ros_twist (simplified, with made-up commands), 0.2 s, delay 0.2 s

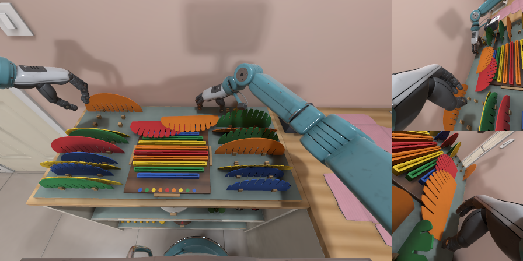R 640 -62 55, 21 -2 -98, 22 98 2, 72, tips 15 3 125, 21 90 125, 5 91 125. L 499 340 215, 10 -9 -99, -75 64 -14, 19, tips 15 -30 125, 21 -64 125, 4 -64 125. Base. Head 0 52. Camera 155 0 525, 61 0 -79, 0 -100 0

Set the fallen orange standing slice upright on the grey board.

right_twist: {linear: {x: 0.000, y: 0.000, z: -0.051}, angular: {x: 0.00, y: 0.00, z: 0.00}}
right_gripper: {position: 0.073}
right_thumb: {thumb_x: 0.000, thumb_y: 0.000, thumb_z: 0.000}
right_index: {index_x: 0.000, index_y: 0.000, index_z: 0.000}
right_middle: {middle_x: 0.000, middle_y: 0.000, middle_z: 0.000}
left_twist: {linear: {x: 0.000, y: 0.000, z: 0.000}, angular: {x: 0.00, y: 0.00, z: 0.00}}
left_gripper: {position: 0.020}
left_thumb: {thumb_x: 0.000, thumb_y: 0.000, thumb_z: 0.000}
left_index: {index_x: 0.000, index_y: 0.000, index_z: 0.000}
left_middle: {middle_x: 0.000, middle_y: 0.000, middle_z: 0.000}
cmd_vel: {linear: {x: 0.000, y: 0.000}, angular: {z: 0.00}}
head: {pan: 0.00, tilt: 0.00}
